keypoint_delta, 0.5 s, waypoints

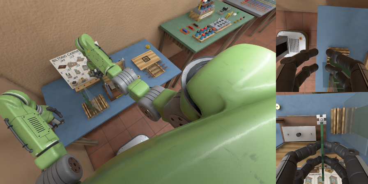R -274 629 483, 0 100 -2, -82 -1 -57, 0, tips 18 -6 145, 18 8 145, -18 8 145, -18 -6 145. L -446 609 147, 0 100 0, -60 0 80, 15, tips 18 15 147, 18 -16 147, -18 -15 146, -18 15 146. Base. Camera 1664, 0 88 47, 100 0 0

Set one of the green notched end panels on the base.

R501553500502499502495499497t500527482i500459469m500459468r500540469 L500500500497500504502500496t500500500i500500500m500500500r500500500
